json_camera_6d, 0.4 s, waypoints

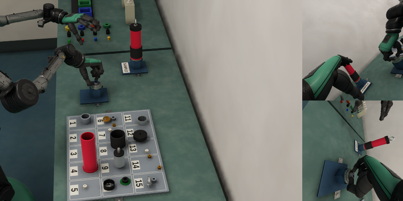R -225 -72 2061, 36 85 40, 41 -52 75, 8, tips 17 29 107, 18 61 109, 6 44 66, -10 41 59, -21 40 54. L -274 -281 2193, 64 76 14, -63 41 67, 96, tips 15 12 123, 21 -106 124, 4 -106 125, -12 -107 122, -28 -104 102. Base. Camera 1184, 0 -82 -58
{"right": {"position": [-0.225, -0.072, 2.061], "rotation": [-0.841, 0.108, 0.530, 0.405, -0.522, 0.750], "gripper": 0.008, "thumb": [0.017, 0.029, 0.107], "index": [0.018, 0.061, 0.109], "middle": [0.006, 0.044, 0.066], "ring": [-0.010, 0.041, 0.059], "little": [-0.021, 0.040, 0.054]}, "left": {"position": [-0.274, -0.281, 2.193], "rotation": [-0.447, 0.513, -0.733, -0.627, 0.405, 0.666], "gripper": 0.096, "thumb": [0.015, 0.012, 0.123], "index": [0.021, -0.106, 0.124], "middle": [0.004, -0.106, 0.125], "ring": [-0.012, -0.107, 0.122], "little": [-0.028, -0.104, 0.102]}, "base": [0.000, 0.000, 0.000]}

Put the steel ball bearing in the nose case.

{"right": {"position": [-0.225, -0.069, 2.064], "rotation": [-0.841, 0.108, 0.530, 0.405, -0.522, 0.750], "gripper": 0.000, "thumb": [0.016, 0.036, 0.103], "index": [0.020, 0.050, 0.104], "middle": [0.006, 0.044, 0.066], "ring": [-0.010, 0.042, 0.058], "little": [-0.021, 0.040, 0.053]}, "left": {"position": [-0.274, -0.281, 2.193], "rotation": [-0.447, 0.513, -0.733, -0.627, 0.405, 0.666], "gripper": 0.096, "thumb": [0.015, 0.012, 0.123], "index": [0.021, -0.106, 0.124], "middle": [0.004, -0.106, 0.125], "ring": [-0.012, -0.107, 0.122], "little": [-0.028, -0.104, 0.102]}, "base": [0.000, 0.000, 0.000]}
